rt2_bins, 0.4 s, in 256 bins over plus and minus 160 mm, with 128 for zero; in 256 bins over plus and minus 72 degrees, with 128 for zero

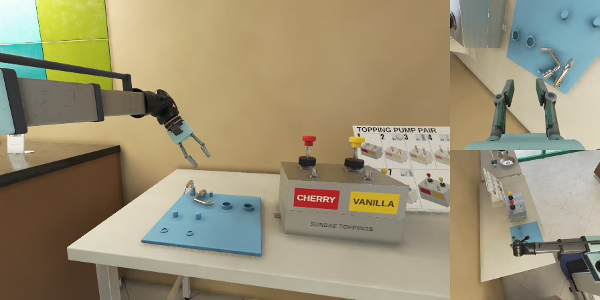R 310 717 936, 59 8 -81, -75 -33 -58, 42. Base. Camera 507 38 1100, -16 97 -19, 99 16 1

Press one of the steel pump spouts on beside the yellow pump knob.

0 87 135 98 78 118 177 143 128 128 128
